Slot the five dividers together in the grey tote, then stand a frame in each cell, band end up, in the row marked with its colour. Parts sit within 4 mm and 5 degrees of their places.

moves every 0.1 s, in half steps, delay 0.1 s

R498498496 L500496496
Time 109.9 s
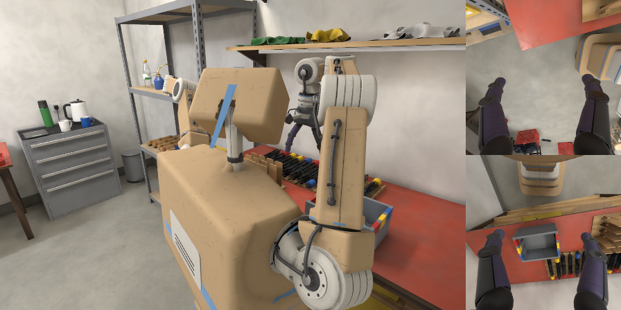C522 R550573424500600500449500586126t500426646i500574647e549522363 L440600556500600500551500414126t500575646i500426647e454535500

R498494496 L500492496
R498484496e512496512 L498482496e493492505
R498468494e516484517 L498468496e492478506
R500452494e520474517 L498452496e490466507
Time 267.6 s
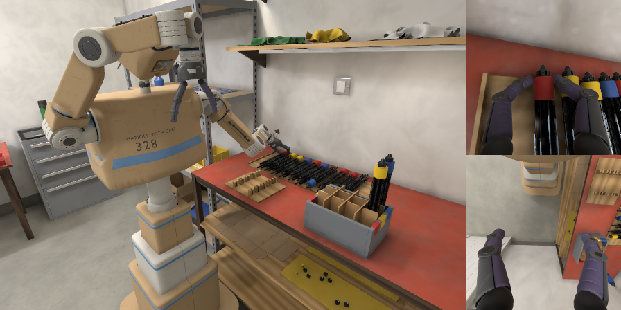C522 R470543442500600500574500568126t500426646i500574647e413494429 L575652620567570526564464432030t500524646i500477647e519607539

L498492501501500502500t500472487i500539479
L498490501503500503500i500538480
L497486499507500506500t500473487i500539479
L497482499510500509500
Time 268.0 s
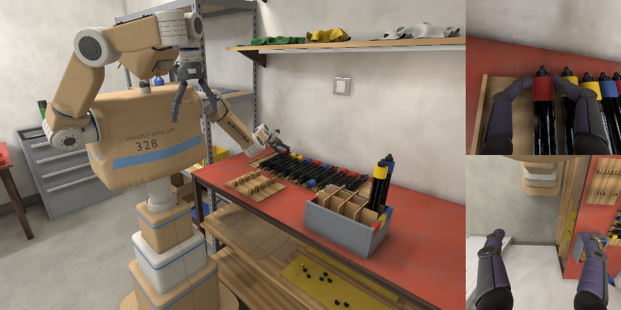C522 R470543442500600500574500568126t500426646i500574647e413494429 L575651620566570527564466431025t500520645i500478646e519608539

L497478499512500512500
L499474498514500512500
L499474498514500513500
L500474500514500513500
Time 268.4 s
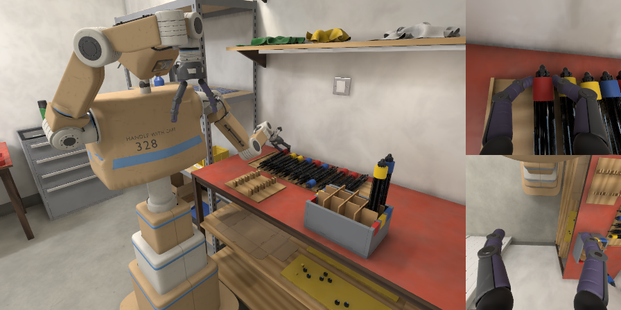C522 R470543442500600500574500568126t500426646i500574647e413494429 L575648620560573533567478429025t500520645i500478646e514611538

L499472498515500515500
L499464498514500513500
L499454498514500512500
L499442498513500510500
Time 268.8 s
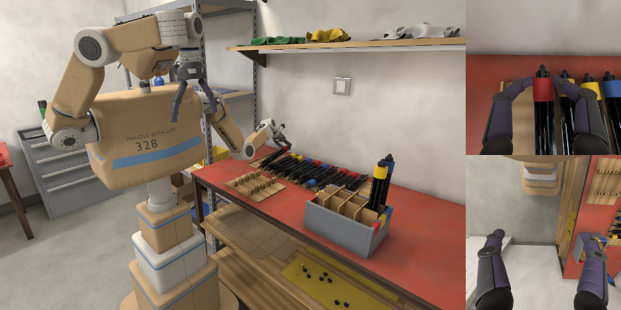C522 R470543442500600500574500568126t500426646i500574647e413494429 L575642620552575541568492427025t500520645i500478646e507615542

L499424498509500507500
L497410499506500504500
L498394501
L498386501502500499500
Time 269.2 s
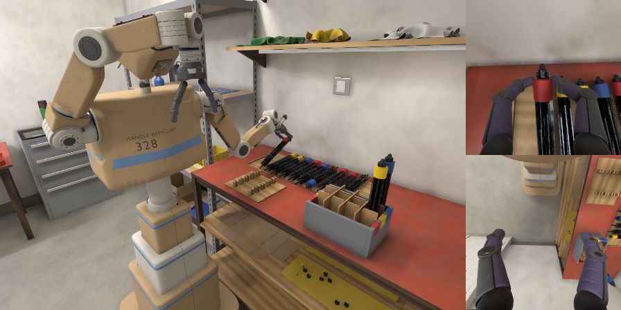C522 R470543442500600500574500568126t500426646i500574647e413494429 L575627620549574546569500427025t500520645i500478646e502615554

L498380501501500497500
L500378500501500497500
L504380500503502497500
L513382499506502493500
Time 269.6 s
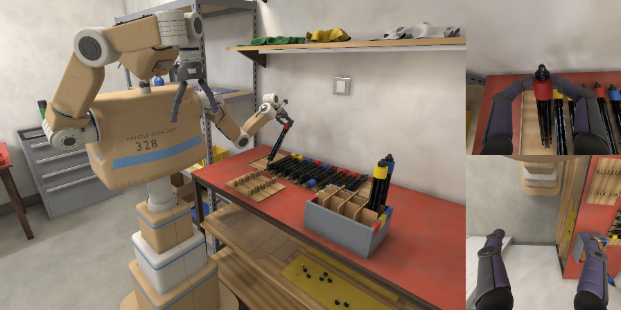C522 R470543442500600500574500568126t500426646i500574647e413494429 L576604620550572548569500427025t500520645i500478646e503607569

L526388495510504487500
L539402490513506484500
L552420478516510482500
L560432466517514480500
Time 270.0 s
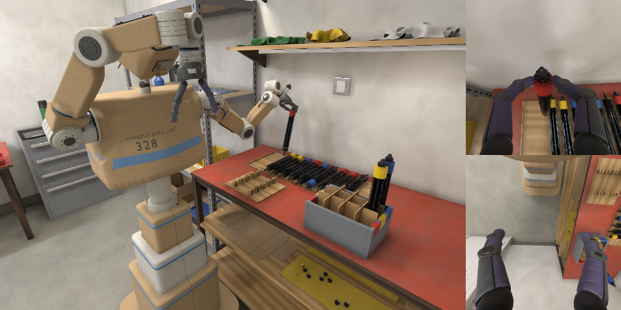C522 R470543442500600500574500568126t500426646i500574647e413494429 L583583618558564551566500425025t500520645i500478646e509597575

L561444448517518478500
L559450429515522479500
L549458414511522485500
L538462406507524491500
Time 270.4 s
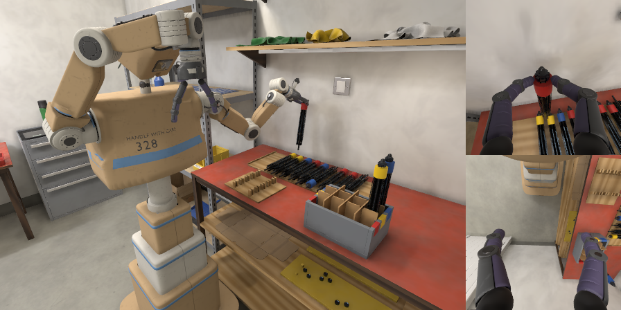C522 R470543442500600500574500568126t500426646i500574647e413494429 L596572606572549549556500417025t500520645i500478646e516596570

L529466399502524495500
L522468393500524496500e526498465
L519470392499524498500
L519472392499524498500
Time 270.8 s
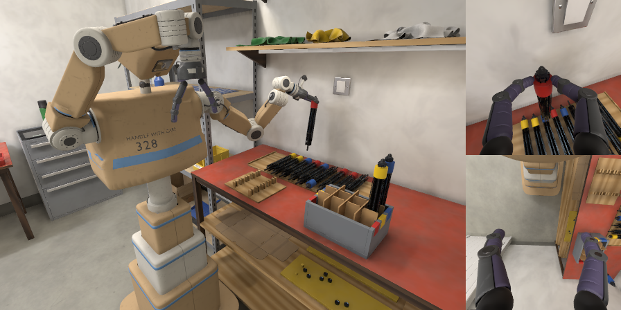C522 R470543442500600500574500568126t500426646i500574647e413494429 L603566585581545538542501409025t500520645i500478646e520595565

L519470390500524500500
L517470391498526501500
L517470391498526501500
L517472391497524499500
